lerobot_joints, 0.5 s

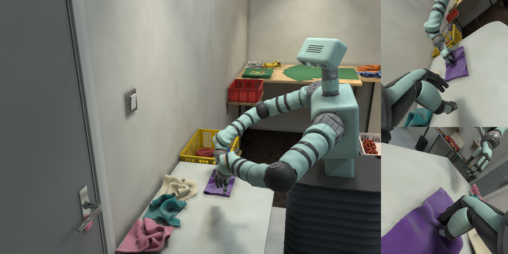R joints 69 30 -76 74 114 -52 -37, 486 18 126, 0 2 -100, -6 100 2, 5, tips 12 22 105, 18 39 105, 2 40 105. L joints 45 77 -54 119 89 -43 6, 435 215 213, 3 -5 -100, -57 82 -6, 34, tips 13 -16 105, 18 -62 105, 3 -62 105. Torso joints 236. Base. Camera 147 1504 997, 29 -89 -36, -95 -29 -3
{"right_j1.pos": 69.2, "right_j2.pos": 29.8, "right_j3.pos": -76.2, "right_j4.pos": 73.8, "right_j5.pos": 113.9, "right_j6.pos": -52.2, "right_j7.pos": -36.7, "right_grip.pos": 6, "right_thumb_x.pos": 11.7, "right_thumb_y.pos": 22.1, "right_thumb_z.pos": 104.8, "right_index_x.pos": 18.3, "right_index_y.pos": 39.2, "right_index_z.pos": 104.6, "right_middle_x.pos": 2.3, "right_middle_y.pos": 40.4, "right_middle_z.pos": 104.9, "left_j1.pos": 44.7, "left_j2.pos": 77.4, "left_j3.pos": -54.5, "left_j4.pos": 118.8, "left_j5.pos": 89.0, "left_j6.pos": -42.6, "left_j7.pos": 5.5, "left_grip.pos": 42, "left_thumb_x.pos": 12.6, "left_thumb_y.pos": -16.2, "left_thumb_z.pos": 104.8, "left_index_x.pos": 18.2, "left_index_y.pos": -62.3, "left_index_z.pos": 105.3, "left_middle_x.pos": 3.1, "left_middle_y.pos": -62.4, "left_middle_z.pos": 105.2, "t1.pos": 236.5, "forward.pos": 0.0, "left.pos": 0.0, "turn_left.pos": 0.0}

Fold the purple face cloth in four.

{"right_j1.pos": 70.7, "right_j2.pos": 31.0, "right_j3.pos": -77.5, "right_j4.pos": 75.4, "right_j5.pos": 115.0, "right_j6.pos": -51.3, "right_j7.pos": -36.0, "right_grip.pos": 0, "right_thumb_x.pos": 14.8, "right_thumb_y.pos": 47.2, "right_thumb_z.pos": 96.7, "right_index_x.pos": 15.3, "right_index_y.pos": 25.2, "right_index_z.pos": 97.6, "right_middle_x.pos": 3.9, "right_middle_y.pos": 33.0, "right_middle_z.pos": 101.0, "left_j1.pos": 44.7, "left_j2.pos": 77.6, "left_j3.pos": -54.4, "left_j4.pos": 119.0, "left_j5.pos": 89.0, "left_j6.pos": -42.7, "left_j7.pos": 5.7, "left_grip.pos": 42, "left_thumb_x.pos": 12.7, "left_thumb_y.pos": -16.2, "left_thumb_z.pos": 104.8, "left_index_x.pos": 18.2, "left_index_y.pos": -62.4, "left_index_z.pos": 105.2, "left_middle_x.pos": 3.1, "left_middle_y.pos": -62.5, "left_middle_z.pos": 105.1, "t1.pos": 235.7, "forward.pos": 0.0, "left.pos": 0.3, "turn_left.pos": 0.0}
